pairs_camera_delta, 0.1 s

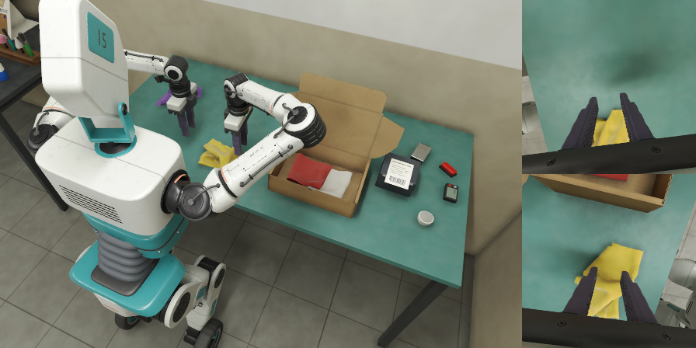R -70 -94 1253, 0 63 78, -34 73 -59, 40. L -266 -167 1336, -1 63 77, 34 -73 60, 39. Base. Camera 1018, 1 -63 -77

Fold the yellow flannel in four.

R: position x=+8 y=+5 z=-8 rotation rx=-0.1 ry=+0.0 rz=+0.0 | L: position x=+17 y=+2 z=+12 rotation rx=+0.1 ry=+0.0 rz=+0.0 | base forward=+0 left=+0 turn_left=+0.0
